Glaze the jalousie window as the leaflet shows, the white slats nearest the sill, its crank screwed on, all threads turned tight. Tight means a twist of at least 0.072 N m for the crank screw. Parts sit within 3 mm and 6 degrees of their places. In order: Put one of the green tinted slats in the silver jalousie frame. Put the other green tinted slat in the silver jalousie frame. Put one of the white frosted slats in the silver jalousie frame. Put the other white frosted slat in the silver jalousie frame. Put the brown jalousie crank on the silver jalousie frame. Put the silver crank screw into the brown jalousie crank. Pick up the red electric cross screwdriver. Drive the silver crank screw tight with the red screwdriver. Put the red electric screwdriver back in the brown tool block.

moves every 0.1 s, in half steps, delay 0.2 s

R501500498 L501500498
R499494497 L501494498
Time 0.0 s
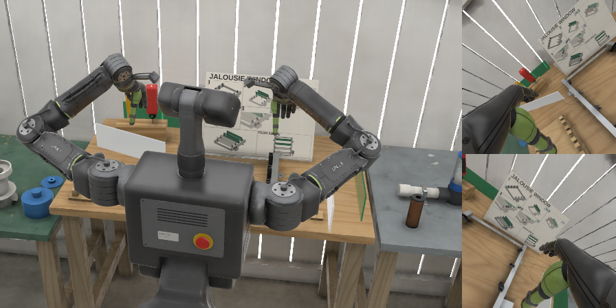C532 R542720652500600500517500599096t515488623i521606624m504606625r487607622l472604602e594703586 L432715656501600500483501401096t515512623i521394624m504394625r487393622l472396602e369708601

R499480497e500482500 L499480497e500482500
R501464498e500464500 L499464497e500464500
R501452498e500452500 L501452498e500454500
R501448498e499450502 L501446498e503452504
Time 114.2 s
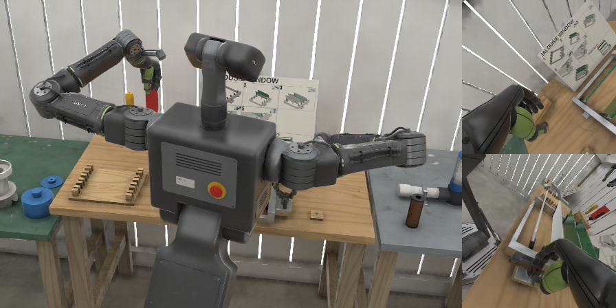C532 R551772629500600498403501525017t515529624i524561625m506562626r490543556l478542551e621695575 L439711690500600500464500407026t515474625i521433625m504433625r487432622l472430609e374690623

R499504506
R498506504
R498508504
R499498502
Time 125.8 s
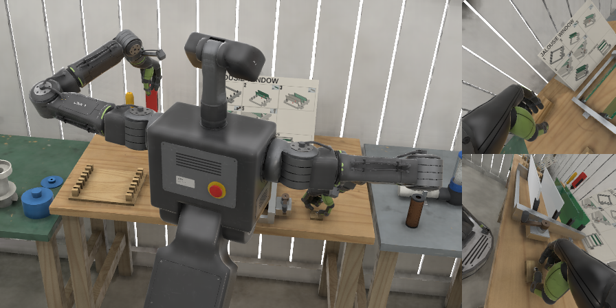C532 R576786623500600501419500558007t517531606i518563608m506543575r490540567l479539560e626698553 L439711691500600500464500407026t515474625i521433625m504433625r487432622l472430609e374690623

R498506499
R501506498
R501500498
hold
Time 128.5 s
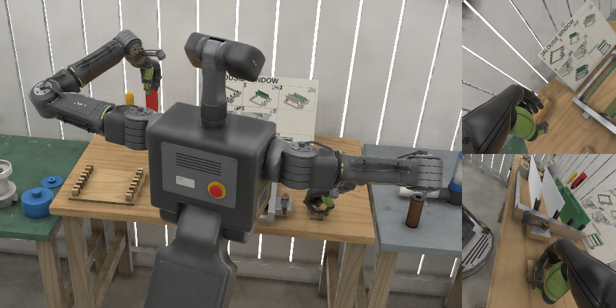C532 R576786622500600501419500558000t517535606i519554608m506543572r490540564l479539558e626698552 L439711691500600500464500407026t515474625i521433625m504433625r487432622l472430609e374690623

Rt500502500r500500499
R500494500
R501484498
R499470497499500502500
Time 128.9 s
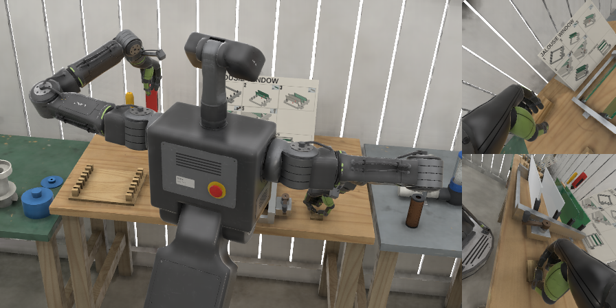C532 R576785622500600500419500558000t517535606i519554608m506543571r490541563l479539557e626698552 L439711691500600500464500407026t515474625i521433625m504433625r487432622l472430609e374690623

R498454499
R492442502500500500500
R479434505503500499500
R455440508507500499500
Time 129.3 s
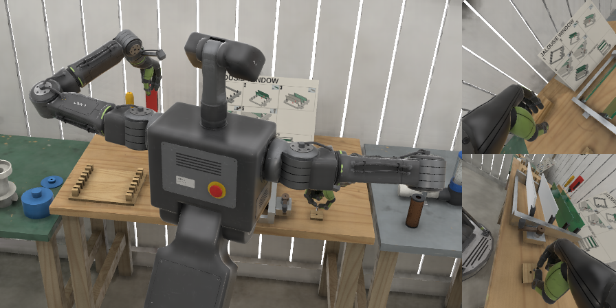C532 R576778622500600500419500558000t517535606i519554608m506543571r490541562l479539557e626697550 L439711691500600500464500407026t515474625i521433625m504433625r487432622l472430609e374690623

R432458514514500499500e499486522
R422478515516500499500e497488539
R425490514514500499500e495498547 Le498500499
R434498513512500499500
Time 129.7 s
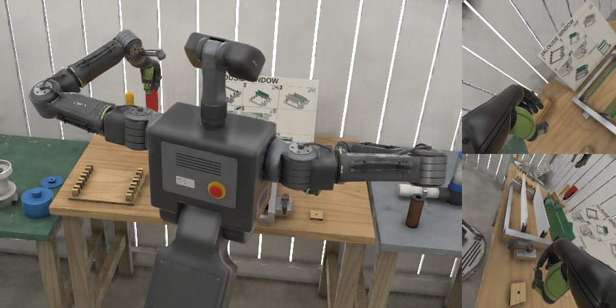C532 R565767625501600508419496558000t517535606i519554608m506543571r490541562l479539557e626693550 L439711690500600500464500407026t515474625i521433625m504433625r487432622l472430609e374690623

R447502510511500501500
R465506506
R481510501504500500500
R494512499
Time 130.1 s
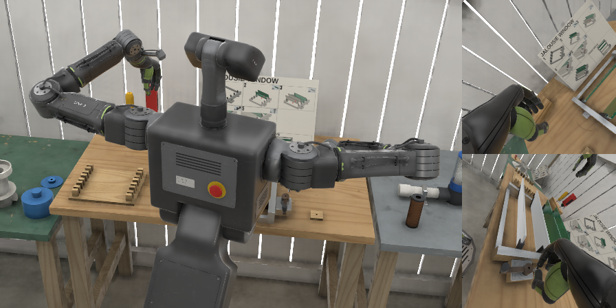C532 R552766628501599516419492558000t517535606i519554608m506543571r490541562l479539557e625694560 L439711691500600500464500407026t515474625i521433625m504433625r487432622l472430609e374690623

R500510500
hold
R501504498
hold
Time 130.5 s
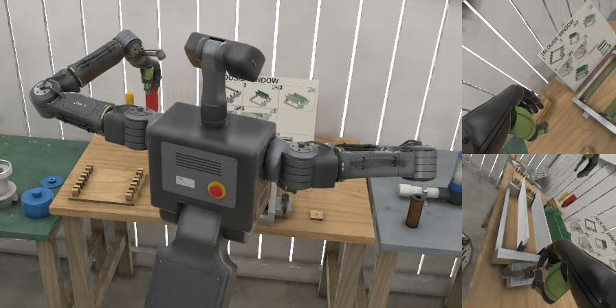C532 R551768629502598517419491558000t517535606i519554608m506543571r490541562l479539557e625697562 L439711691500600500464500407026t515474625i521433625m504433625r487432622l472430609e374690623

hold
hold
R503504499
R504510502
R504512502
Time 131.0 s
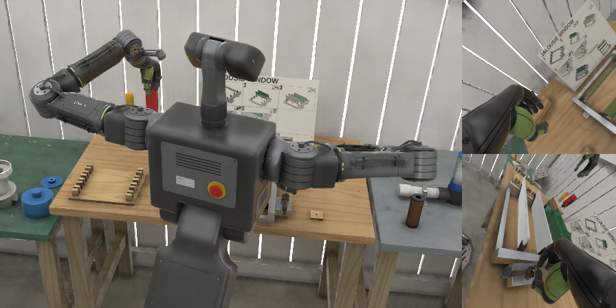C532 R551769628502598517419491558000t517535606i519554608m506543571r490541562l479539557e625697562 L439711691500600500464500407026t515474625i521432625m504433625r487432622l472430609e374690623

R502510501
R501508503
R503508504
R501506503
